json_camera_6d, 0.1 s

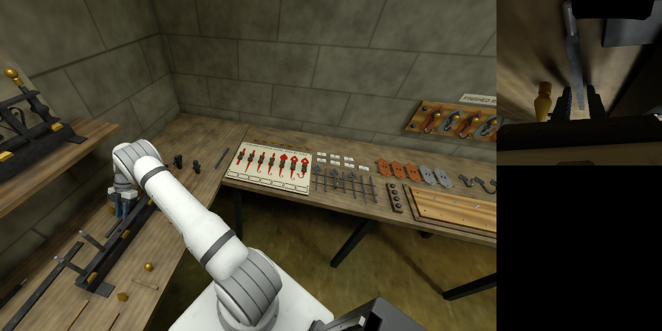R -552 218 856, -16 97 19, 96 20 -19, 23. Base. Camera 774, 0 -72 -70
{"arm": {"position": [-0.552, 0.218, 0.856], "rotation": [0.219, -0.150, 0.964, 0.962, 0.198, -0.188], "gripper": 0.023}, "base": [0.000, 0.000, 0.000]}

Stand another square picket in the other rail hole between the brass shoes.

{"arm": {"position": [-0.553, 0.219, 0.857], "rotation": [0.220, -0.151, 0.964, 0.962, 0.199, -0.188], "gripper": 0.018}, "base": [0.000, 0.000, 0.000]}
